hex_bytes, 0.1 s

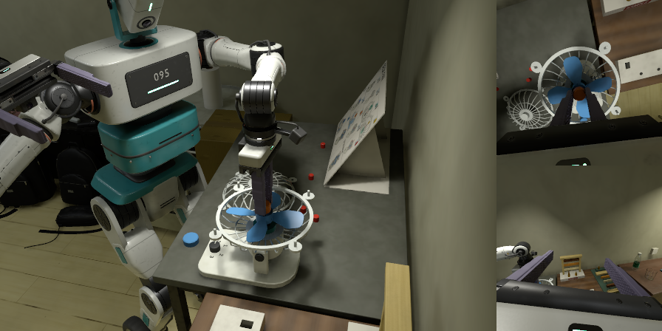R -296 272 609, 85 15 -50, -52 14 -84, 128. L -1 585 743, 0 100 0, -38 0 -92, 31. Base. Camera 773, -3 54 84, 100 6 0

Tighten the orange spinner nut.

8008008008008008000007FF80080080880AAC6FF2800800800
